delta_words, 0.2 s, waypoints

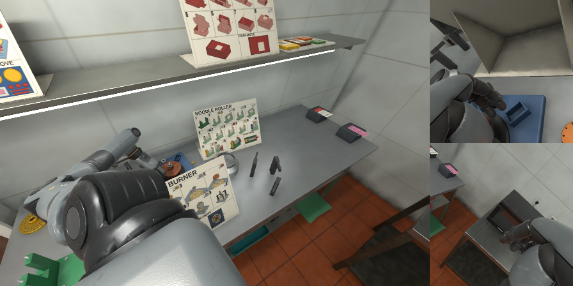R 567 182 -84, 0 100 0, 81 0 58, 96, tips 17 -13 122, 29 106 123, 6 107 125, -18 107 121. L -304 676 481, -1 100 0, -98 -1 20, 62, tips 17 -7 124, 27 -86 125, 6 -86 124, -13 -40 65. Base. Head 54 43. Camera 768, 0 68 73, 100 0 0

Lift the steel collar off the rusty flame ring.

R left 1 near 1t500500500 L right 50 up 30 away 70 cw 7 tipright 1 open 1t500500500i500500500m500500500r500500501 B500500500
